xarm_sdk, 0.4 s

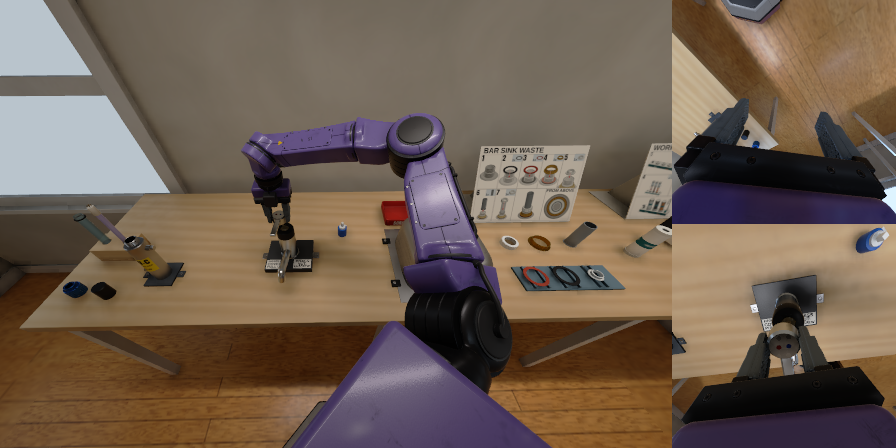R 564 -294 200, 0 0 -100, -69 -73 0, 41. L 476 343 400, 0 0 -100, 0 100 0, 94. Base. Head -46 45. Camera 105 -59 665, 48 -51 -71, -73 -69 0
right.set_servo_cartesian([564.3, -294.3, 200.5, 180.0, -0.3, -43.5])
right.set_gripper_position(372)
left.set_servo_cartesian([475.5, 342.6, 400.2, 180.0, 0.1, -180.0])
left.set_gripper_position(850)
base.move(0.0, 0.0, 0.0)
head.move(-46.5, 45.5)

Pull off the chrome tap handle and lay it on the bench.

right.set_servo_cartesian([609.3, -203.4, 207.3, 180.0, -0.2, -43.4])
right.set_gripper_position(282)
left.set_servo_cartesian([476.1, 343.2, 399.6, 180.0, 0.1, -180.0])
base.move(-0.1, 0.0, 0.0)
